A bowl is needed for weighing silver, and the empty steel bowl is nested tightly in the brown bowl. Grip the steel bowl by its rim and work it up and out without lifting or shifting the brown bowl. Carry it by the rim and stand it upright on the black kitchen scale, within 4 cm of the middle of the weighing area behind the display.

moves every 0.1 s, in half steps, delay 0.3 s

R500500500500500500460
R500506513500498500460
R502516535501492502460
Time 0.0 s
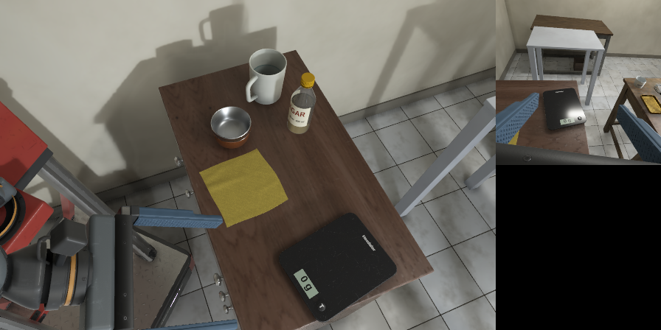C561 R493626275586550514515501401128e356547325

R504526561500486504500
R505536580500482504460
R505542594500480504460
R504544597499480507461
R505544598499478507500
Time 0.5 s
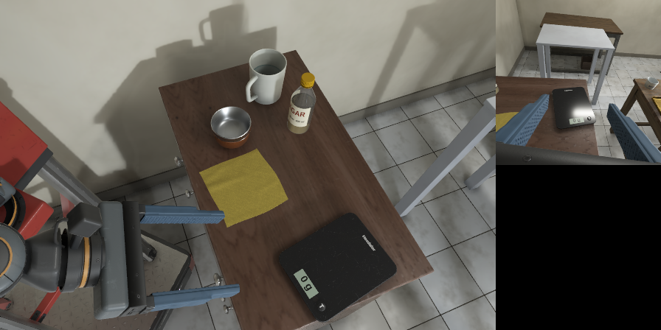C561 R494630285583551520522502403086e356547324

R504544597501478506500
R504546597503480505500
R503544595501478506500
R503546595501478506500
R503548595501478506500
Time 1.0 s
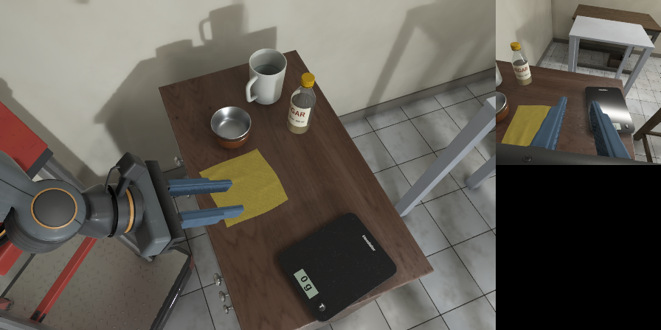C561 R495643311575556535540503409039e358547320

R506548596501478506500
R506548593501478506500
R504550592501478506500
R506552591501480506500
R506554589500480504500
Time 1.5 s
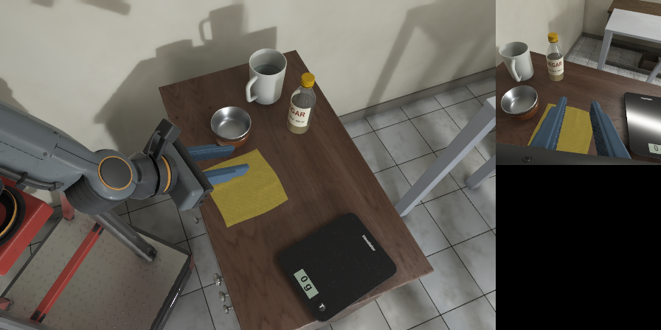C561 R497656338563560549557506418039e369546315

R506558584500478504500
R507560581503478505500
R507562577503480505500
R508558561501484506500
R507546541500488504500
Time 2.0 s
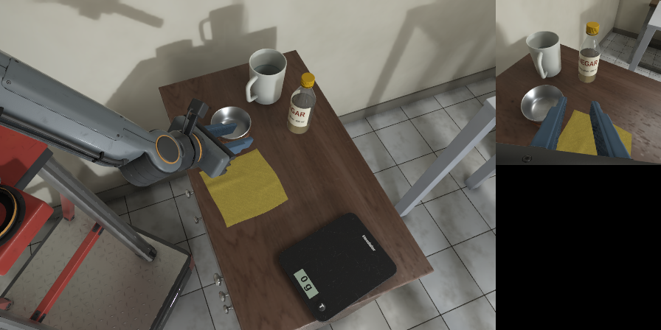C561 R499671362548564560572509431039e389548316

R505528522501492502500
hold
R500500500
hold
hold
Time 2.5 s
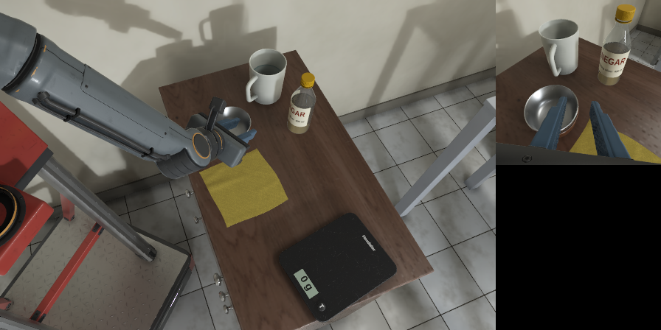C561 R500684375538565566579513441039e408554321

R502508504
R504518509
R507528514
R506530517
R506532517
R507528514
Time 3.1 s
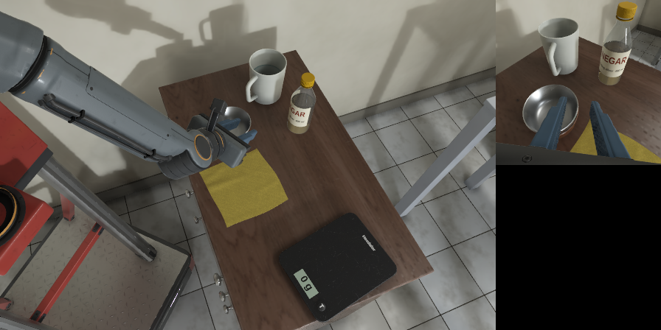C561 R501686376538565566579513441039e410555321

R504518509
hold
hold
R500500500500500500461
hold
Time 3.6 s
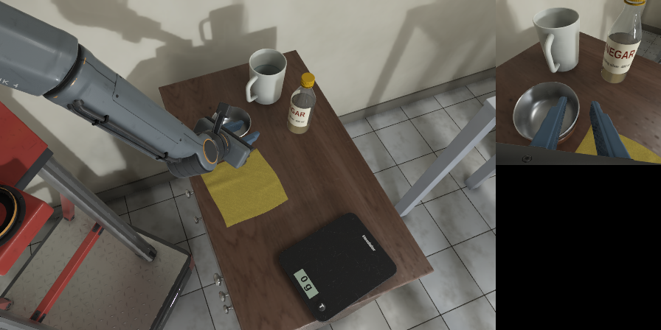C561 R503693380538565566579513441039e417559324

hold
hold
hold
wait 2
R499498498504500498500
R499496498508498498500
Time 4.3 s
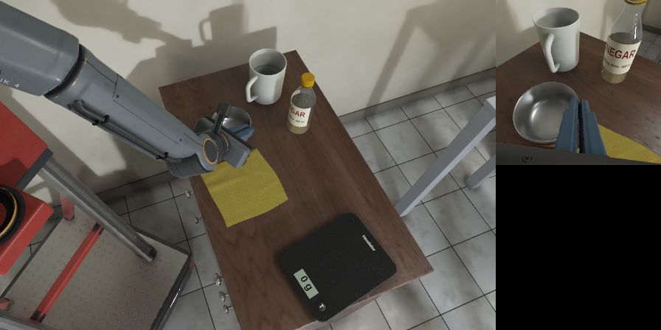C561 R503693380539565566579513441004e417559324

R500496500504500498500
R499494503494500496500
R499494503489500501500
R501500502494500510500
R504504498504500512500
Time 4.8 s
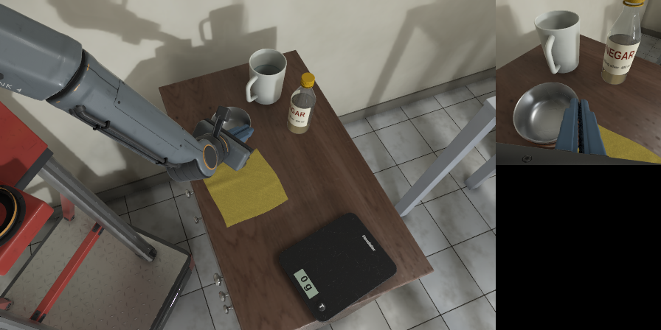C561 R503693380539563567580514441003e418559323

R503504496511500508500
R498500496511500499500
R497496499506500490500
R497494499499500489500
R499494503493500495500
